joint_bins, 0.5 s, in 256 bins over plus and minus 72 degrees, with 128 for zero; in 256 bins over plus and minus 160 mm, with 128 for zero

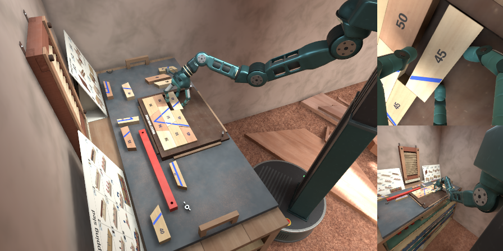R joints -18 48 57 36 -60 137, 668 280 63, 16 24 -96, -53 -80 -29, 72, tips 0 -44 153, 39 22 152, -38 22 153. Torso joints 665. Base. Camera 87 1047 872, 38 -58 -72, -83 -55 1

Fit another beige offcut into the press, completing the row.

126 135 113 130 136 124 123 128 128 128 127 128 129 128 128 128 128 128 128 128
